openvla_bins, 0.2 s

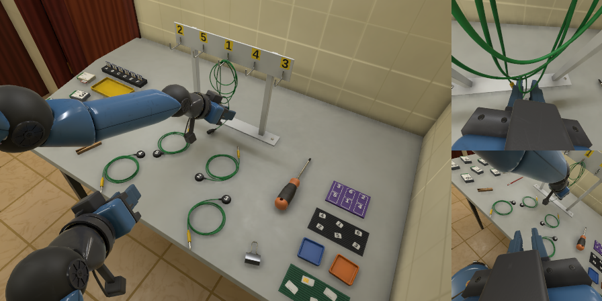R -184 86 525, 3 -26 97, 88 -45 -15, 22. L 6 -112 849, 55 2 83, 70 54 -47, 18. Camera 1424, 2 -67 -74

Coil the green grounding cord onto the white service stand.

128 128 128 128 128 128 60 128 128 128 128 128 128 0
